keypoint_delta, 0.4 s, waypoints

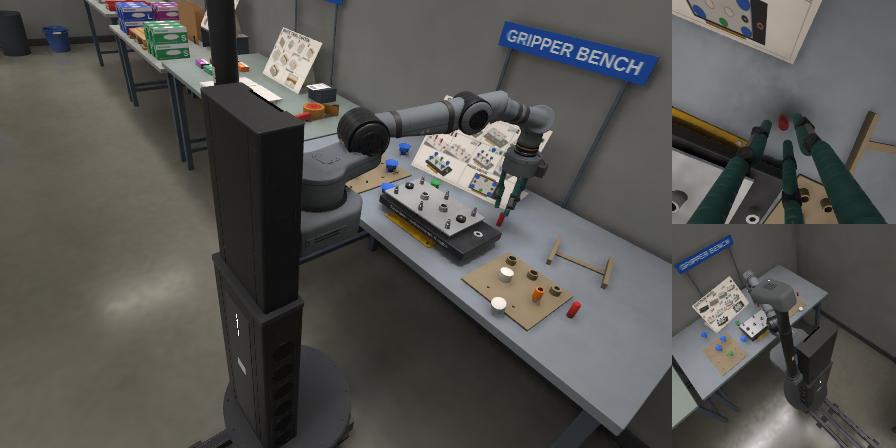R 608 674 1069, 6 100 3, 95 -6 32, 39. Base. Camera 748, 5 59 80, 100 -8 0

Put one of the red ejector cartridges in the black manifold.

R501523499498501500498501500 B500500500
